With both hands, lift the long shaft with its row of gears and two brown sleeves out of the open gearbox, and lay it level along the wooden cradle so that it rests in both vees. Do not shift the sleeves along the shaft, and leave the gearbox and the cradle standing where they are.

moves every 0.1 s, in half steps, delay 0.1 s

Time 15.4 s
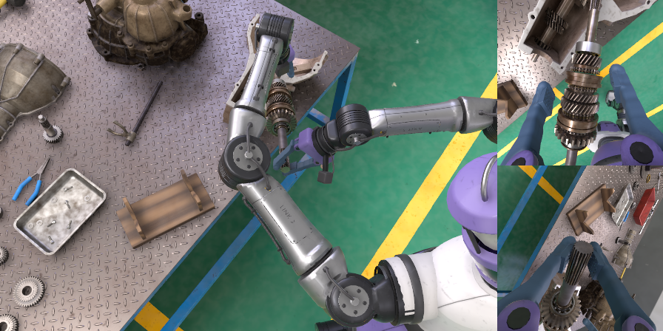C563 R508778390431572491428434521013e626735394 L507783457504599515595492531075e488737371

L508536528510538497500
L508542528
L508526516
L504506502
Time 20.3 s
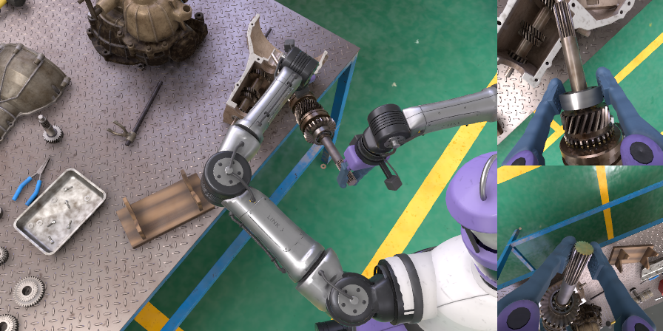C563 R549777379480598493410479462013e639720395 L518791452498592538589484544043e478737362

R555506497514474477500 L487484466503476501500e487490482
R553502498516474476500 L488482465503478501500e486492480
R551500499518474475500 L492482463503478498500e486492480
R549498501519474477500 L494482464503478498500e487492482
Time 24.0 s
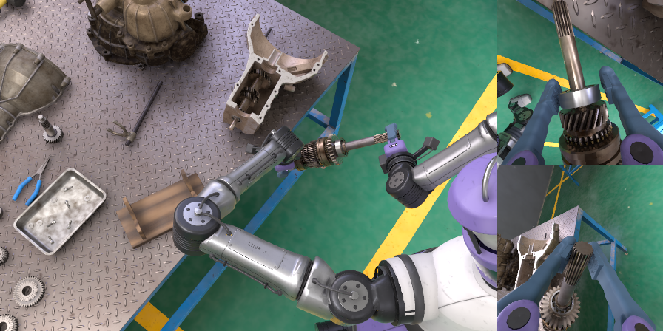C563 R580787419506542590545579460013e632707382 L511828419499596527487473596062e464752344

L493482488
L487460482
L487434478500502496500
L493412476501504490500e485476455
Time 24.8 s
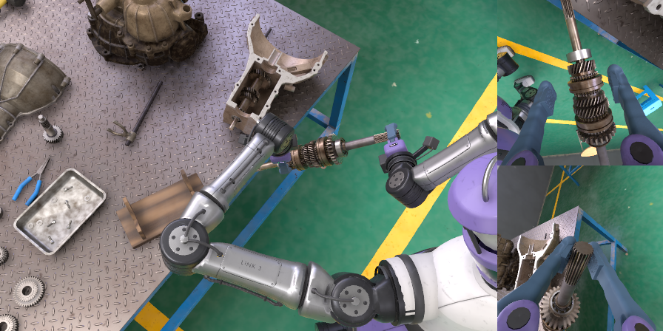C563 R580787420506542590546579460013e632707382 L514799411519595526489476596068e460746330

L586432495496510470500
L595446499497510472500e511484530
L602460499500508472500e515486536
L604470502499508475500e519488542
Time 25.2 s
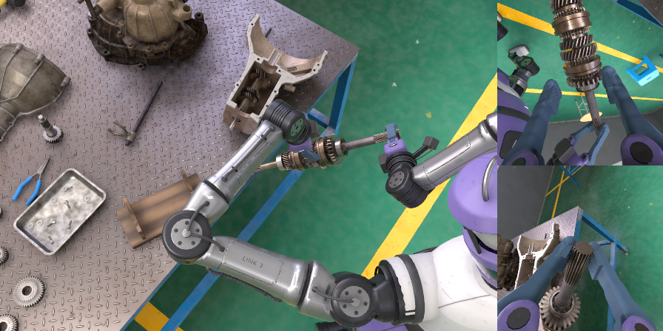C563 R580787420506542590546579460013e632707382 L535787411541589522491480597055e462743337

L604482505499506479500e523492549
L599492506500504484500e527494552
L586500504e532488553
L568504504
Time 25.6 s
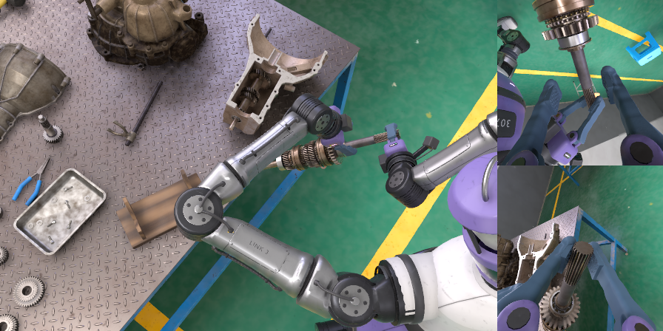C563 R580787420506542590546579460013e632707382 L556785413551584520492482598055e468740349

L538502501
hold
L501498497
hold
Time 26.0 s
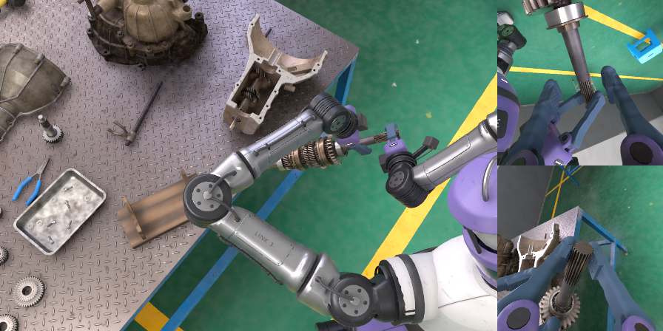C563 R580787420506542590546579460013e632707382 L561785414551583520492481598055e470740352

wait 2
L499500498
hold
L499500498
hold
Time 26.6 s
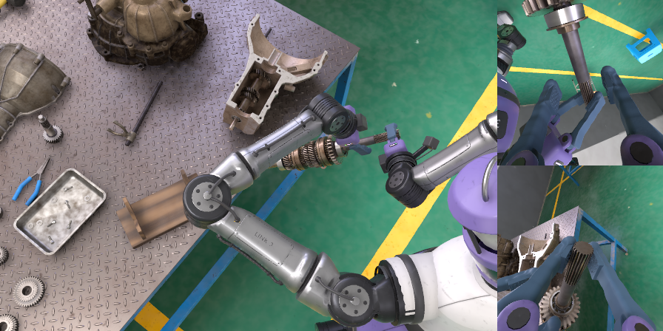C563 R580787420506542590546579460013e632707382 L561786414551583520492481598055e470740352

hold
hold
L514518503500500500495
L526538508
L528542508
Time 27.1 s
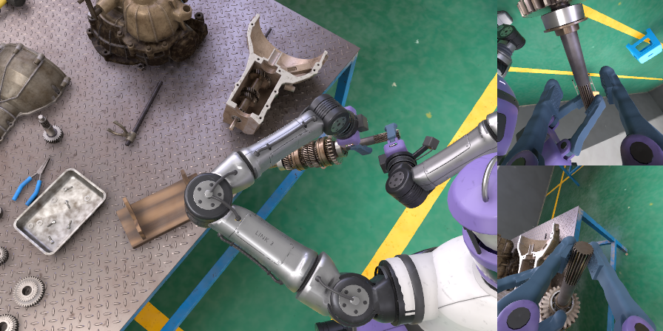C563 R580787420506542590546579460013e632707382 L563790415551583520492482598050e472741354

L525536506
L521530504
L515524502e510500513
L510512501e507496508
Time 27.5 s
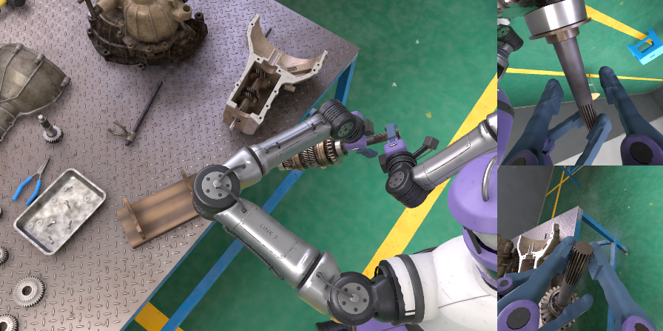C563 R580787420506542590546579460013e632707382 L567797417551583520492482598050e474744358

hold
L501498497
L501500497501500502460
L501498497501500502460
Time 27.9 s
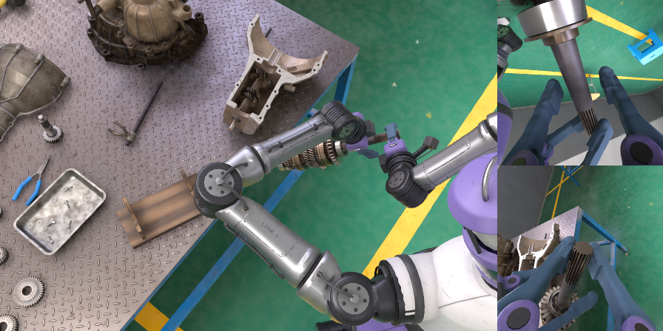C563 R580787420506542590546579460013e632707382 L568798417551584520492481598050e475743359

L501498497500500500460
L501498497500500500460
L501498497500500500482
hold
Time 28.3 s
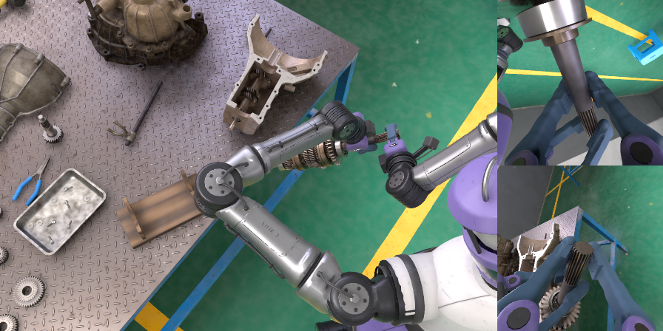C563 R580787420506542590546579460013e632707382 L568798417551584520492481598011e475743359

hold
hold
R502496496501500502540 L501494497
R502496496501500502540 L501492497
R502496496500500500540 L501488497
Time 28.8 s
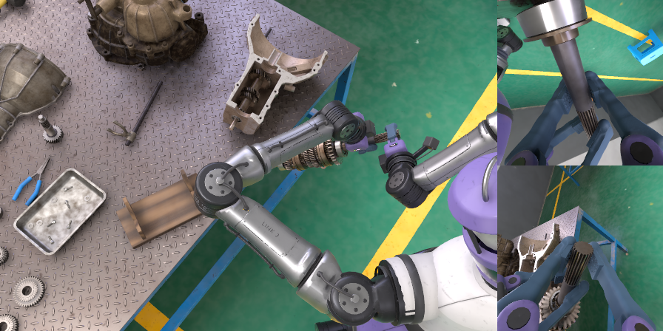C563 R580787420506542591545580460018e632707382 L568798417551584520492481598011e475743359

R503496493500500500540 L499484498
R506496480498498501522 L497476502
R509486469
R515476458
